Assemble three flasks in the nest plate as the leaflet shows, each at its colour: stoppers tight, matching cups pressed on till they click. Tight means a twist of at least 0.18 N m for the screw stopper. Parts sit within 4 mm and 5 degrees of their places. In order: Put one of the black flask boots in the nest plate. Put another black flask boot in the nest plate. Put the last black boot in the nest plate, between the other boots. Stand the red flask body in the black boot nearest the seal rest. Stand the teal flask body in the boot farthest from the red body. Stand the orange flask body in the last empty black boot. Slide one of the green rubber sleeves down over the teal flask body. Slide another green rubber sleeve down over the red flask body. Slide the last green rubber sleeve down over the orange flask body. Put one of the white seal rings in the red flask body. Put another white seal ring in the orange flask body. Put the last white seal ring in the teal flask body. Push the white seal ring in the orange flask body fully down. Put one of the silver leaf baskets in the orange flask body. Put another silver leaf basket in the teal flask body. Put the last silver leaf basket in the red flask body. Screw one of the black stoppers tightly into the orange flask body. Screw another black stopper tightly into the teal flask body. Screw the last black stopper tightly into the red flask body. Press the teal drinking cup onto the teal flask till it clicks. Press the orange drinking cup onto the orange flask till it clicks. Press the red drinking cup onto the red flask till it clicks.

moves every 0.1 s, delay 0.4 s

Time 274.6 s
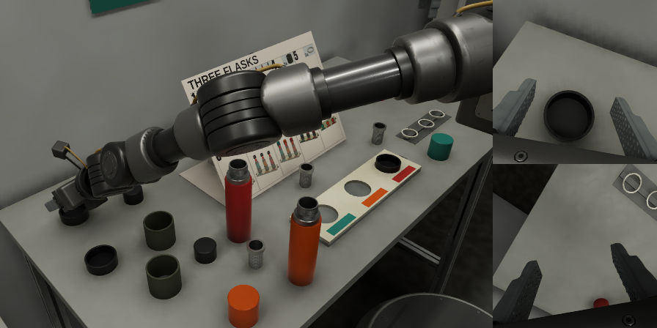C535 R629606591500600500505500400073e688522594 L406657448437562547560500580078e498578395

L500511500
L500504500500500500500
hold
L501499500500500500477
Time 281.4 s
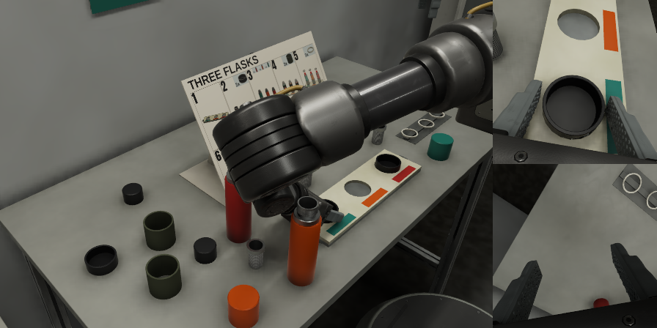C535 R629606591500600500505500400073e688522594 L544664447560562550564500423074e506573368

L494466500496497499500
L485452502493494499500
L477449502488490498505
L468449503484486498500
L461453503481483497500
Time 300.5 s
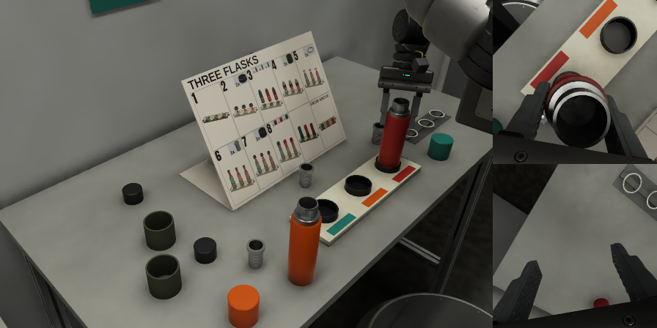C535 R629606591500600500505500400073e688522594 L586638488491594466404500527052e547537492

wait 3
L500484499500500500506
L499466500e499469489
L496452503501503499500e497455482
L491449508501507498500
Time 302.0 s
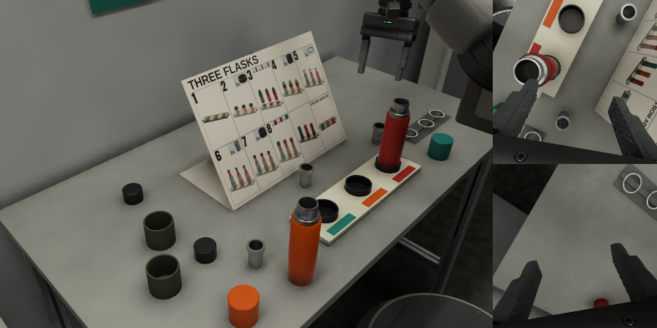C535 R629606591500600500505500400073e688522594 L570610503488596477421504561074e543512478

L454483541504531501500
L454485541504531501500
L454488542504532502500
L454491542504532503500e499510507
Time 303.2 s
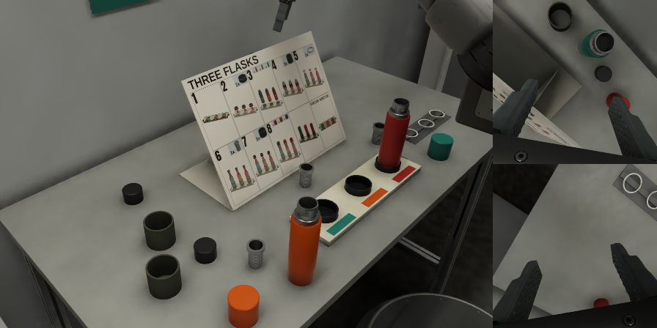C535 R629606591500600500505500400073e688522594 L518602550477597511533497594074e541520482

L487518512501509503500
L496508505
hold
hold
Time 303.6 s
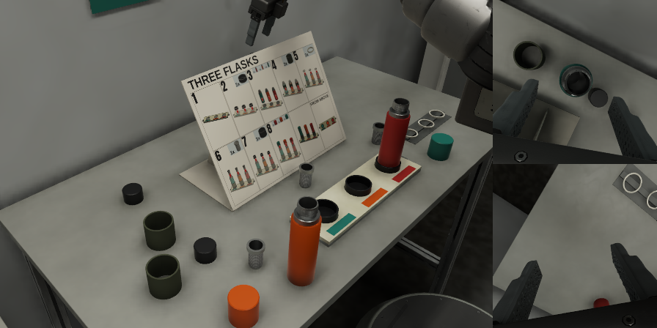C535 R629606591500600500505500400073e688522594 L506616561474595519558500582074e540539488

hold
hold
L503511500500500501500
L505522500
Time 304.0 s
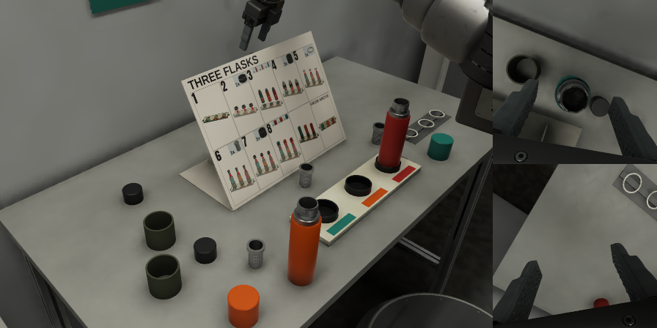C535 R629606591500600500505500400073e688522594 L505618562473594520560500580074e540541489

L505531500e496521501
L501534500e498527503
L500536500
L500534500
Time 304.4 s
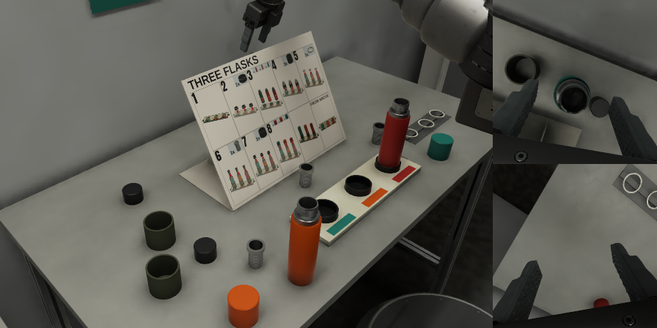C535 R629606591500600500505500400073e688522594 L506623563473594520560500580074e540543489

L500527500
L500520500
L500511500
hold
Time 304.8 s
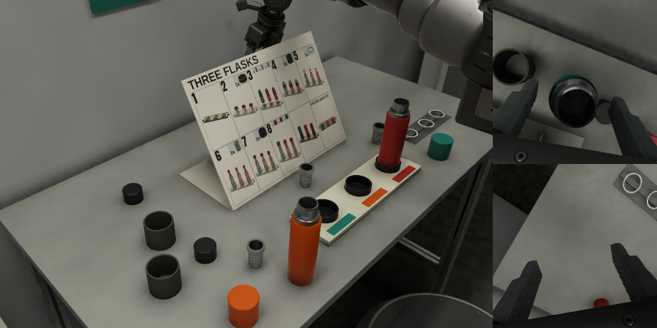C535 R629606591500600500505500400073e688522594 L506637563473594520560500580074e539554491

hold
L501500500500500500470
hold
hold
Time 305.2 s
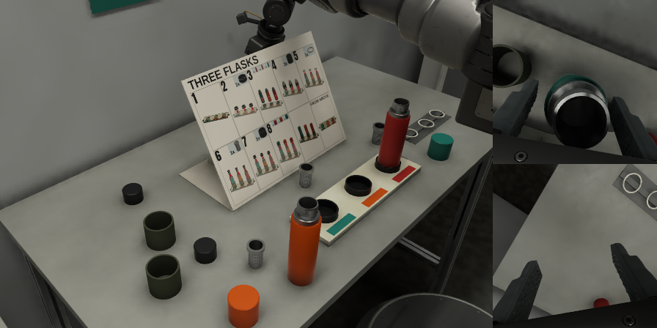C535 R629606591500600500505500400073e688522594 L506641563473594520560500580074e540558491

hold
hold
hold
hold
L500500499500500500490
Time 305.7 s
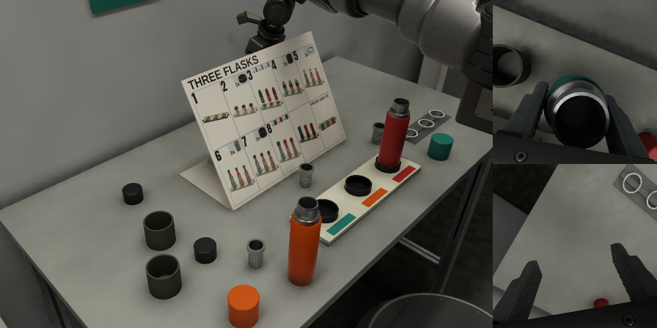C535 R629606591500600500505500400073e688522594 L506641563472594520560500580051e540558491

hold
hold
hold
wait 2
L501483498500499500500
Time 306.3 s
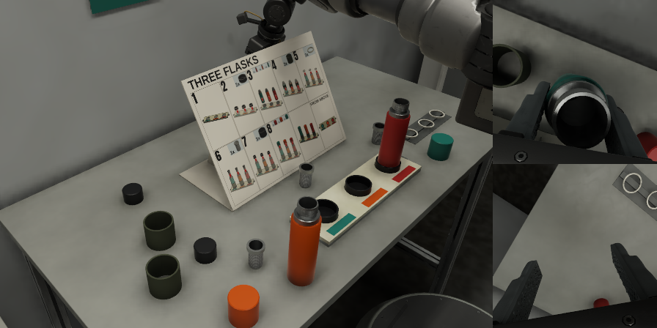C535 R629606591500600500505500400073e688522594 L506641563473594521560500580051e540558491

L503465495500497500500
L504448491500495500500
L507442487500494499500
L509438486500493498500
L509439486499493498500
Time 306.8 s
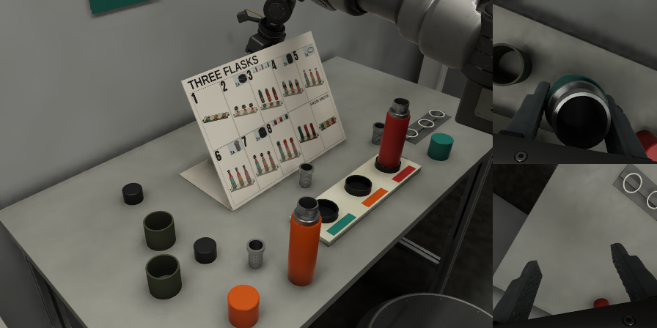C535 R629606591500600500505500400073e688522594 L507635562472594520559500581051e538553490

L509440486499493498500
L509440486499492499500e511456490
L509439485500492499500e515451489
L509438485500492499500e520452489
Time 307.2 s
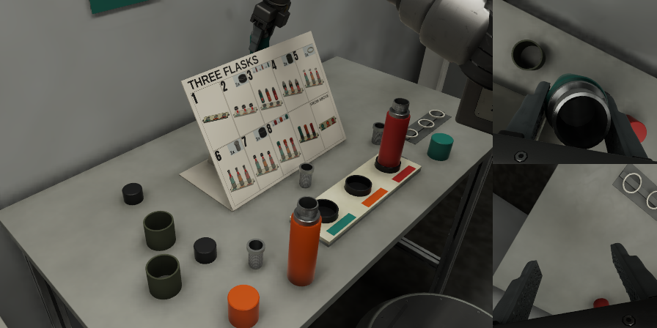C535 R629606591500600500505500400073e688522594 L510612557472594518552499586051e536536485

L509439484499492499500e523457490
L510441483499491499500e526459490
L515448476499487499500e524458484
L522460466499481498500e519458476
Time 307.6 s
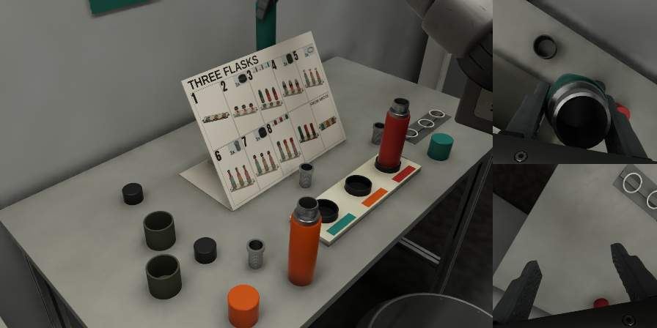C535 R629606591500600500505500400073e688522594 L514586551472595514541499591051e541518480

L528476454499476498500e513459470
L531494448499473499500e505467468
L531513448499473499500e498478473
L528527453498475499500e490490481
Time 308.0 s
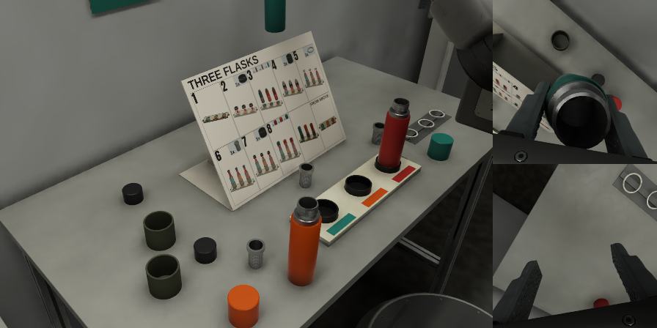C535 R629606591500600500505500400073e688522594 L520567540472596507522499598051e550501474

L523540462498479500500e483503492
L520549469499483500500e485509500
L518554473499485500500e486514505
L517554472499485501500e485520510
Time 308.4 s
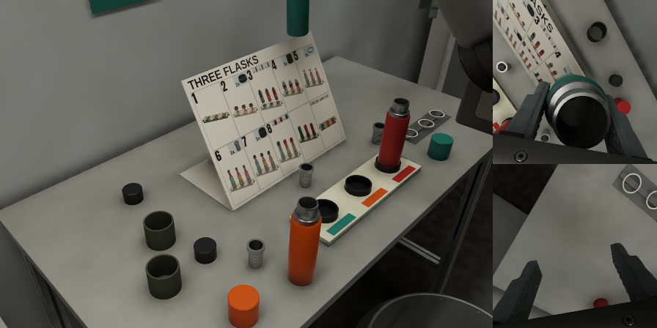C535 R629605591500600500505500400073e688522594 L531571522471596497490500600051e549492463

L517553473499486501500e483525514
L517552474499486501500e485528517
L517553474499486501500e488531519
L516552474499486502500e491532520
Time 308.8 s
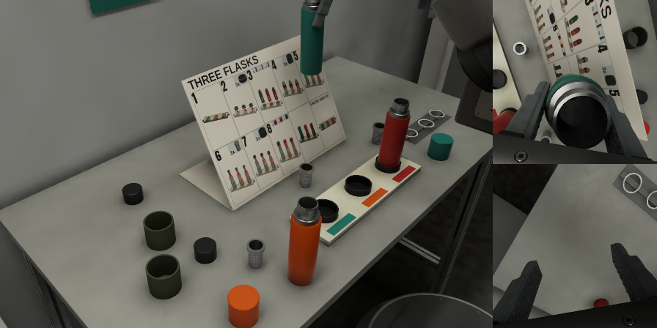C535 R629606591500600500505500400073e688522594 L539594510471595489466501594051e543497464

L514546476499488502500
L512535482500491502500
L507520490500495501500
L503507495
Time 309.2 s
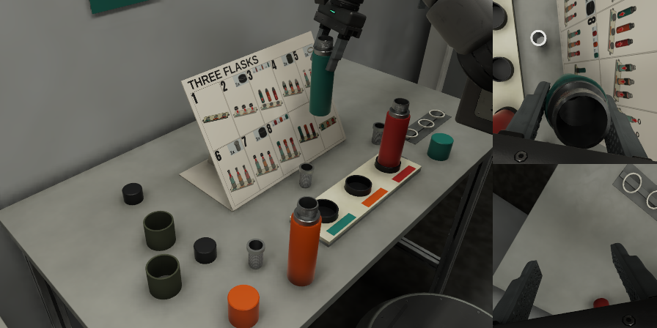C535 R629606591500600500505500400073e688522594 L545615499471594482449501586051e538509472

hold
L500499500
hold
B500500504
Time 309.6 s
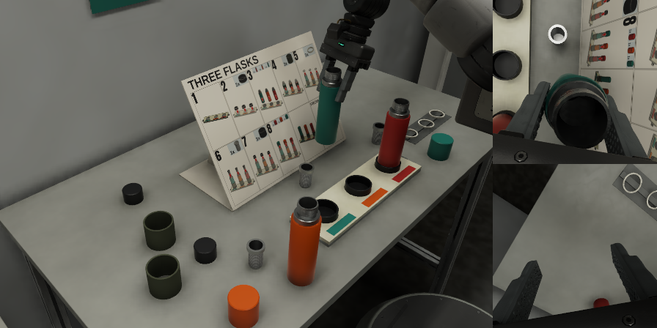C535 R629606591500600500505500400073e688522594 L548623495472594480443500582051e536516476

B500500515
B500500532
R498499499 L499500498 B500500549
R497499498 L498500497 B500500561
R497499498 B500500569
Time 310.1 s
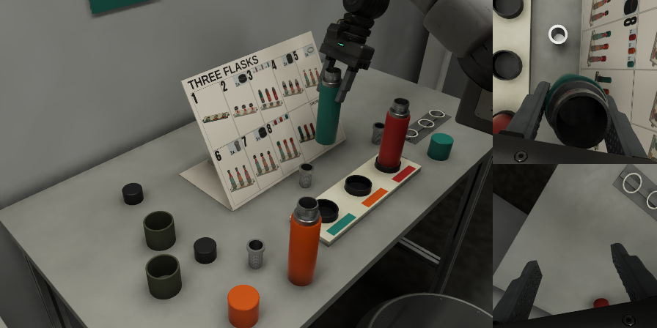C535 R628606591500600500506500400073e686522594 L547623495472594480443500582051e536516474

L499499499500499500500 B500500572
B500500571
L501499500 B501500564
B501500553
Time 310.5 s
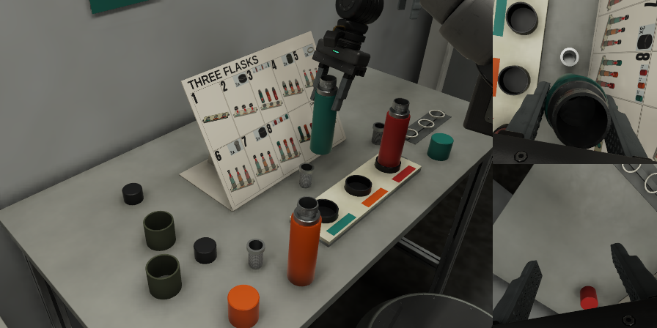C535 R607606587500600500520500402073e662522599 L541623480475594476432500573051e533516456

B500500538
L501499501 B500500522
R503500501
R503500502 L502499502500501500500
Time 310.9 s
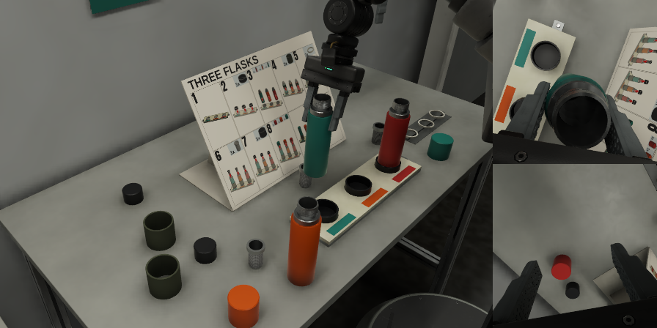C535 R578605575500600500540500408073e633522599 L537623457481594471417500556051e533516435

L501499502
hold
hold
hold
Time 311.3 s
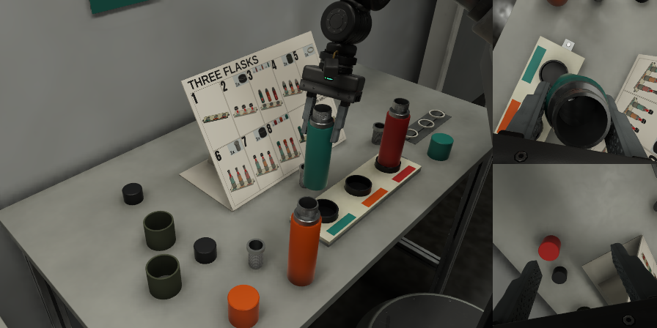C535 R574605572500600500544500410073e627522598 L537623453482594471415500553051e534516430

hold
R501500500
hold
hold
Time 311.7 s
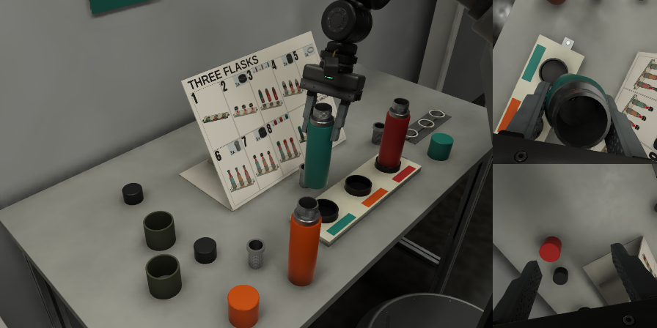C535 R574606572500600500544500410073e628522598 L537623453482594471416500554051e534516431

hold
L506506490
L511512481
L512515478
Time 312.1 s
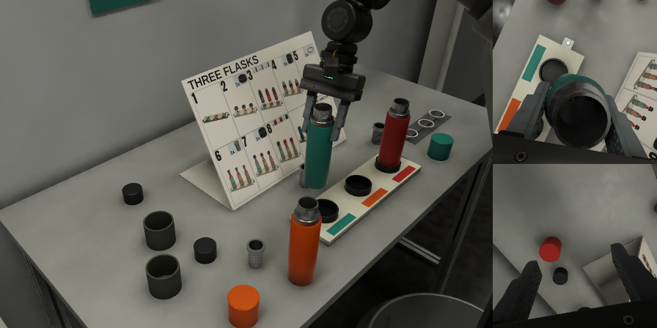C535 R574606573500600500544500410073e628522598 L537623453482594471416500554051e534516431

L509514482
L506513488
L504512494
L502510498
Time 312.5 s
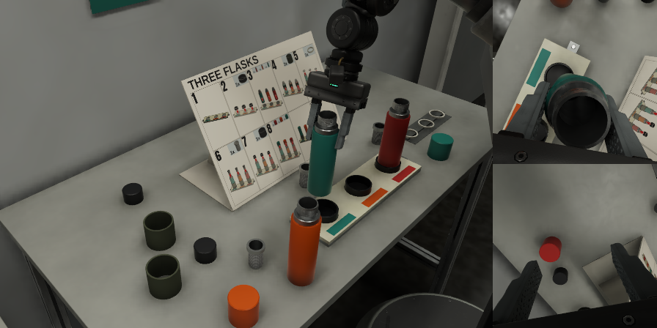C535 R574606573500600500544500410073e628522598 L540626448481594471416500554051e532519429

L501508499
L500509499
L500511500
L500513500
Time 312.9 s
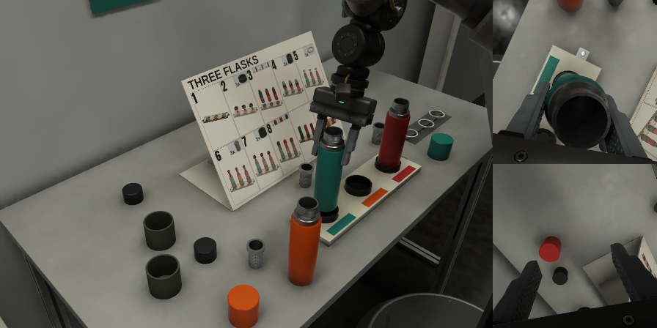C535 R574606573500600500544500410073e628522598 L541632444482594471416500554051e530523429

L500512500
L500507500
hold
hold
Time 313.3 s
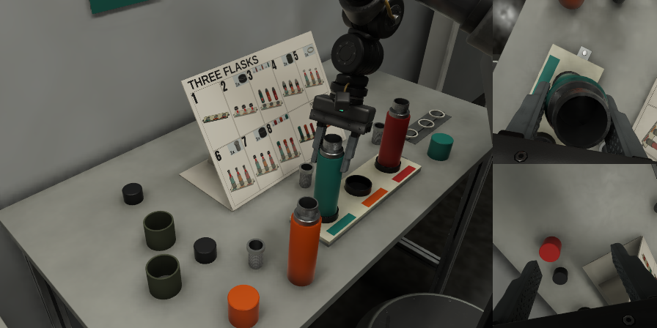C535 R574606573500600500544500410073e628522598 L541637444482594471416500554051e529527431

L500500500500500500517
L500500500
hold
hold
